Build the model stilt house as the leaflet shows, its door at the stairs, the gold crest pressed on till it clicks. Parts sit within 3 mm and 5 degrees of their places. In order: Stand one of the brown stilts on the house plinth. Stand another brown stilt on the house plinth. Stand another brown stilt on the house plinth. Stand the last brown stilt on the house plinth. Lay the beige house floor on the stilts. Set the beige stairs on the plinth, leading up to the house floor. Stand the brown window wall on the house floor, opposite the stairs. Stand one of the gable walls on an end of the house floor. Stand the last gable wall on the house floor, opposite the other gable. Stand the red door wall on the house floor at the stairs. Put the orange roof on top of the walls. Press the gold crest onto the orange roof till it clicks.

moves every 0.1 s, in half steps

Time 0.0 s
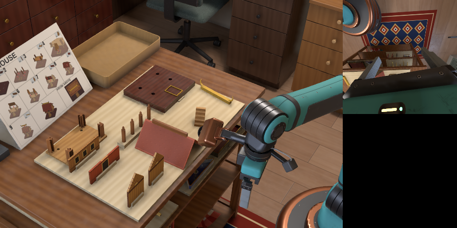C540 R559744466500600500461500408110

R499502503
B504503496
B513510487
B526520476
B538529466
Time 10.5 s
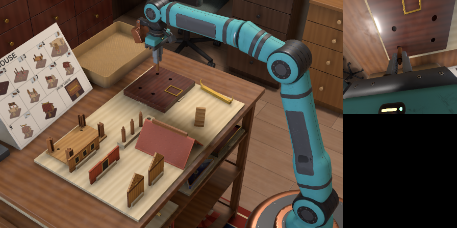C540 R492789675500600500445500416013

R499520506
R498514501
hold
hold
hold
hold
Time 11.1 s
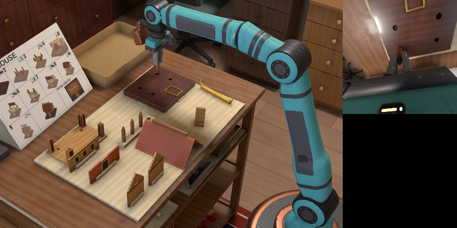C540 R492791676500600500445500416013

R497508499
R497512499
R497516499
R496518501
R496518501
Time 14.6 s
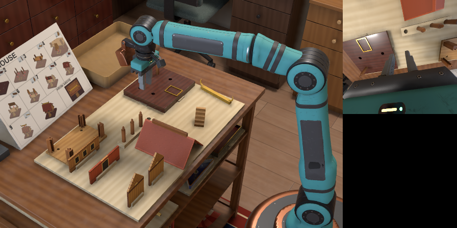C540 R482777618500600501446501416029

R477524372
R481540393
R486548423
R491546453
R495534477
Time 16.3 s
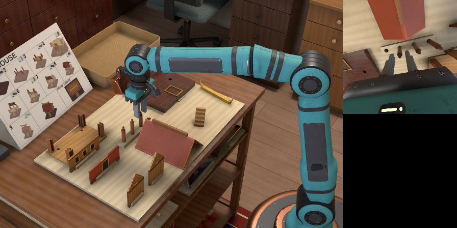C540 R479792595500600499445499416029

R499540503
R499526503
R499516503
hold
hold
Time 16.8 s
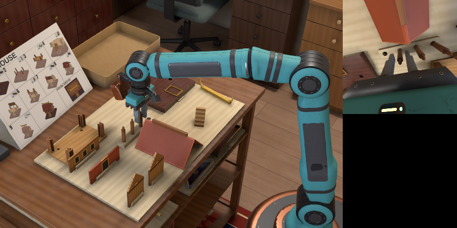C540 R479799596500600500445500416029

R498504501500500500471
hold
hold
hold
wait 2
R499486503
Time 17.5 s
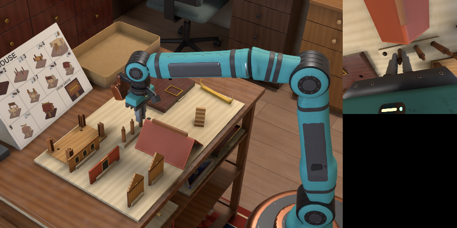C540 R479799596500600500445500416013

R499468503
R502448511
R508442523
R518452553
R530468586
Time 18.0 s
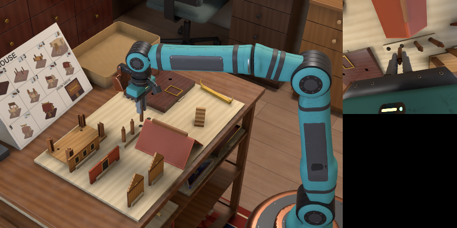C540 R480789598500600500445500416013

R540488620
R549498640
R554502651
R553502654
R554502656
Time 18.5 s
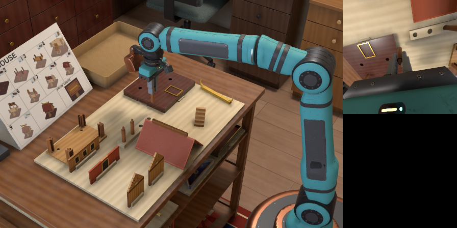C540 R489787622500600499445499416013

R554504656
R553504654
R553504650
R546504632
R539506611
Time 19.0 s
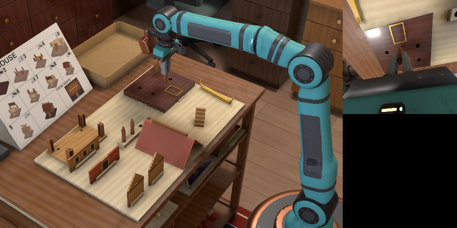C540 R500787654500600499445499416013

R524516577
R516524549
R506526524
R502520511
R499514503
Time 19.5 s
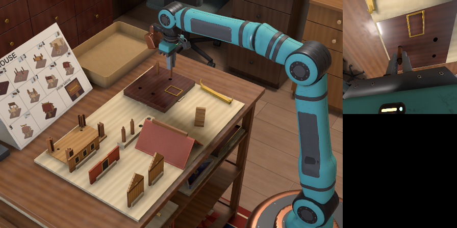C540 R505790667500600500445500416013

hold
R497506499
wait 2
R498504501
hold
R497508502502500499500
R496512501
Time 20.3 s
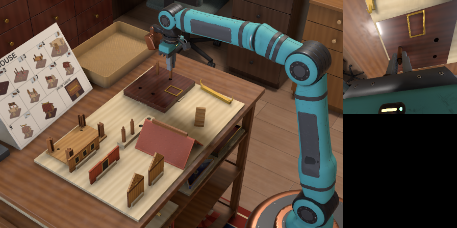C540 R505791667500600500445500416013

R496516501
R497518499
R498518501
R498516501
R498518501
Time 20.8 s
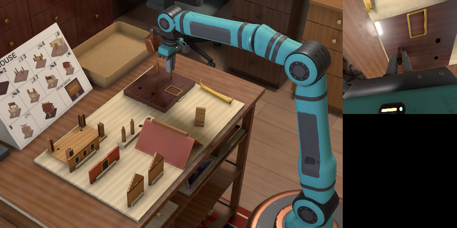C540 R505794667500600500445501416013

R498516501
R498518501
R498516501
R498516501
R498514501
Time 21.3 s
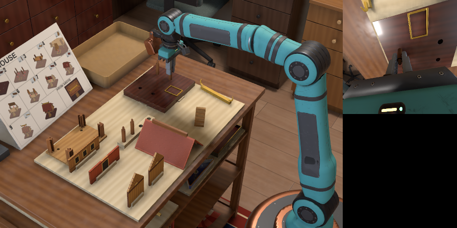C540 R505797667500600500445501416013

R498512501
hold
hold
R498506501500500500513
hold
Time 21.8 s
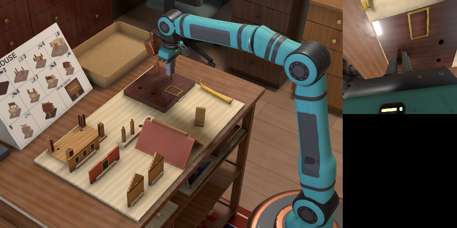C540 R505798667500600500445500416022

hold
hold
R498500501
R498488501
R497468499
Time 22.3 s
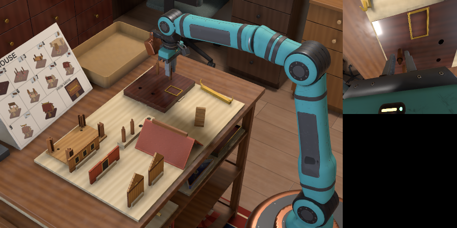C540 R505797667500600500445500416026

R496438493
R491416482
R481412457
R470424429
R456448397
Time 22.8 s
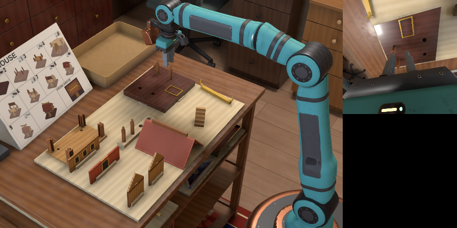C540 R502781659500600501445501416026

R447470375500500500503
R441488362
R440498358
R442502356
R442502356
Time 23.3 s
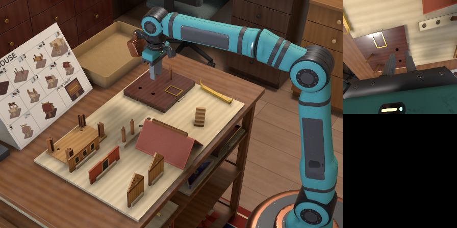C540 R490777631500600501445501416026

R442502356
R439504356
R440504358
R441506359
R447508372
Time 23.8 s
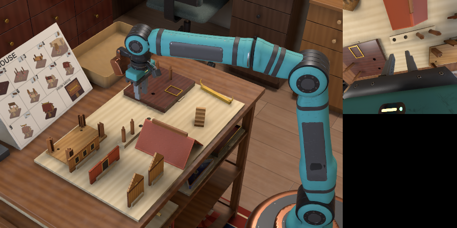C540 R478777601500600501445501416029

R453516388
R463532414
R472548439
R485550467
R493542486
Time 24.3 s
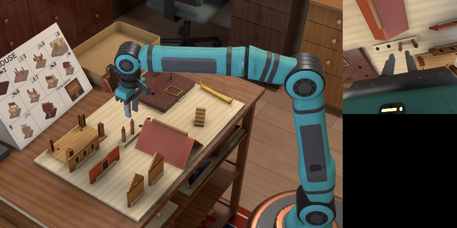C540 R472784585500600501445501416029

R498526497
R499516503
R499508503
hold
hold
hold
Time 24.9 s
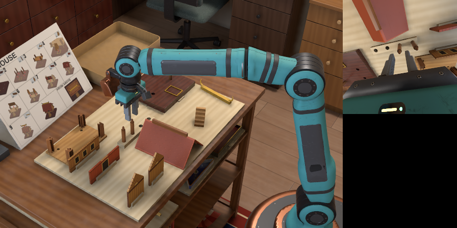C540 R472787585500600501445501416029

R499520503498498501500
R501538504
R501556504
R502560503
R499552503
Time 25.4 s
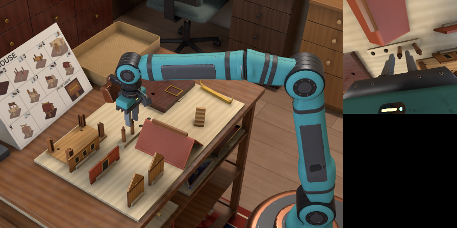C540 R472795585500600500446500416029

R501540502
R498526501
R499516503
R499510503
hold
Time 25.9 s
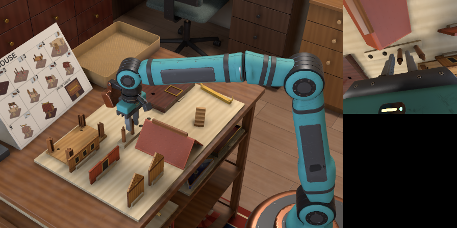C540 R472799585500600500446500416029

R499504503499500498471
hold
hold
hold
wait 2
R498488501
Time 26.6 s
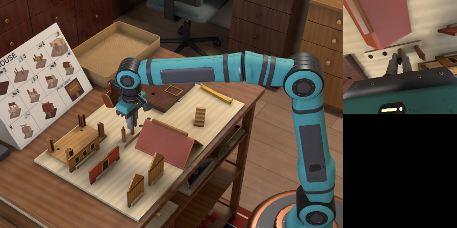C540 R472799585500600500446500416013

R499470503
R500450507
R501442521
R501450547
R502468577
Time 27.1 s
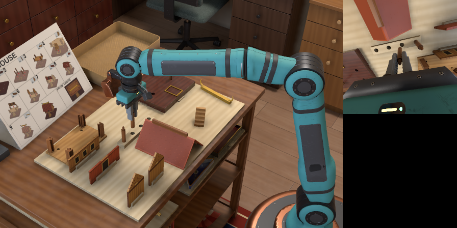C540 R472789589500600500446500416013

R503484612
R505496637
R505500652
R506504658
R506504658
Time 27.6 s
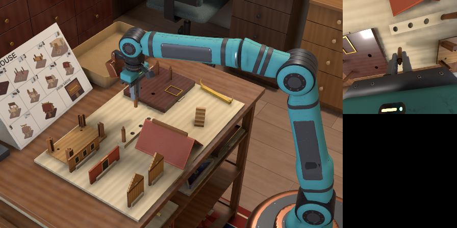C540 R473788617500600499446499416013

R506504658
R505504649
R505504637
R503504612
R503508586503502501500
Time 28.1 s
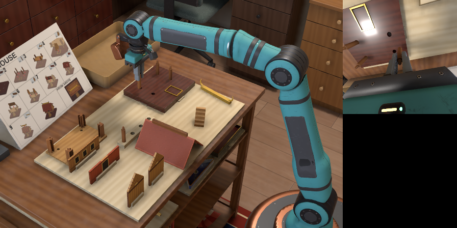C540 R475788645500600499446499416013

R501516557
R501524531
R499526513500500500500
R498520504
R498512501
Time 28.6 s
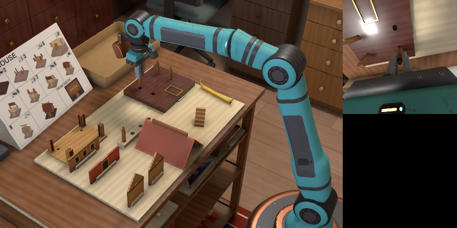C540 R475791650500600500445500416013

R498508501
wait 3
R498504501
R498508501
R497512502
R497516502
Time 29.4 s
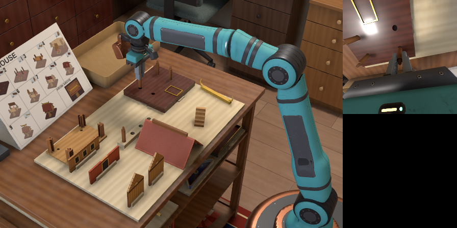C540 R475792650500600500445500416013

R497516502
R499516503
R499516503
R499518503
R498518501
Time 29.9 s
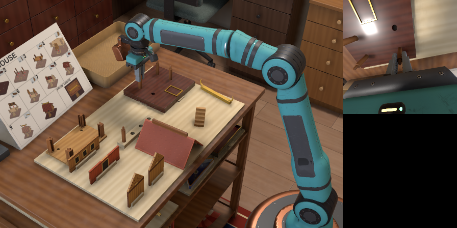C540 R475795651500600500445500416013

R498516501
R498516501
R498516501
R498516501
R498512501
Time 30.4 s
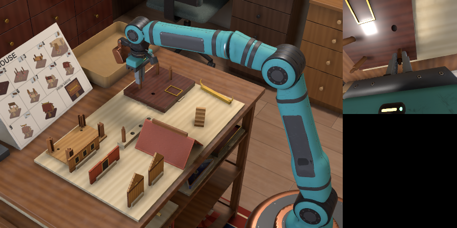C540 R475797651500600500445500416013

hold
hold
R498506501500500500513
hold
hold
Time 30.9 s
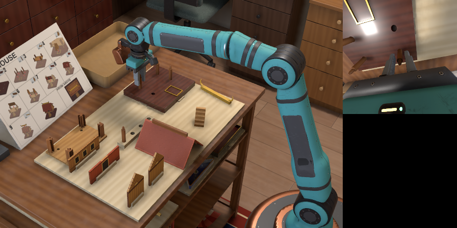C540 R475798651500600500445500416026

hold
R498494501
R498480501
R498456501
R499434498
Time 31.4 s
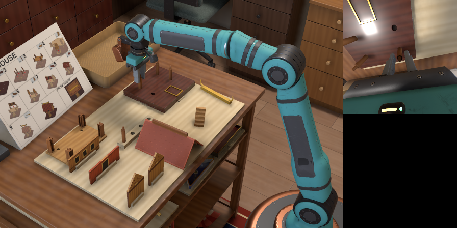C540 R475793650500600500445500416026

R498428482
R494438458
R488458424
R484478391
R480494367499500498503
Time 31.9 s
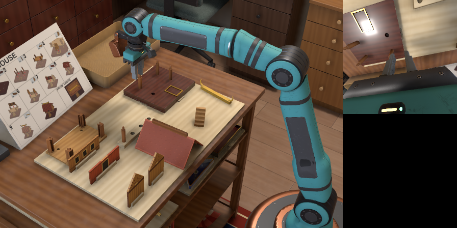C540 R473783637500600500445500416026

R479500354
R478504349
R479504347
R480504348
R480502348
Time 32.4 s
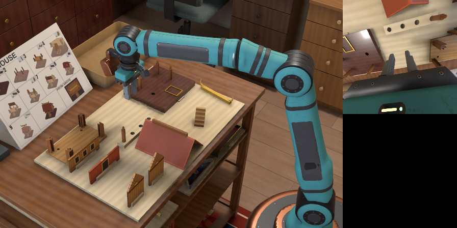C540 R469782606500600500445501416029

R480504353
R481504357
R484506374
R485508397
R489516428
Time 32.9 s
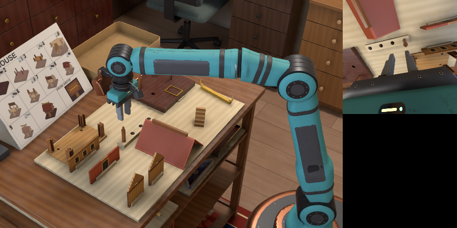C540 R466783579500600501445501416029

R493524457498500501500
R497526481
R498520494
hold
R499508503
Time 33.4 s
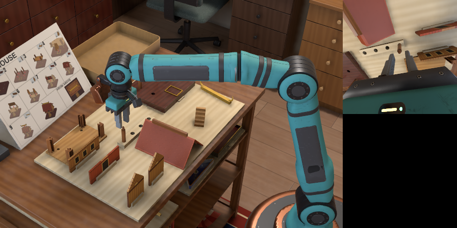C540 R465786574500600500445500416029

hold
R499504503
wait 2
R499520503
R501538504
R501556504
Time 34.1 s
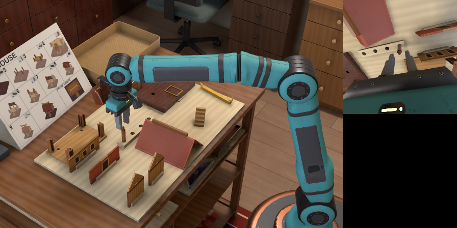C540 R465789574500600500445500416029

R501558504
R501550502
R499538503
R499526503
R499518503
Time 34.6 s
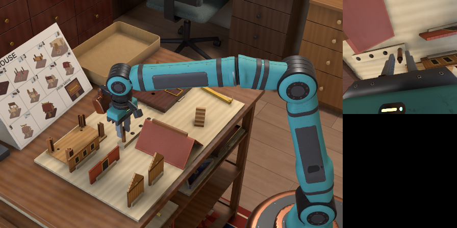C540 R465798575500600500445500416029

hold
hold
hold
R499502503500500500471
hold
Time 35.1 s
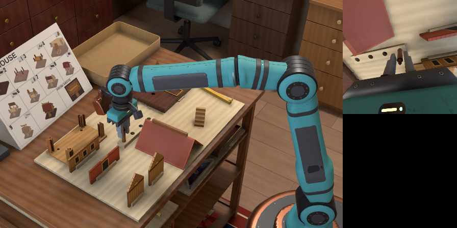C540 R465799575500600500445500416013

hold
hold
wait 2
R498486501
R499470503
R501450509
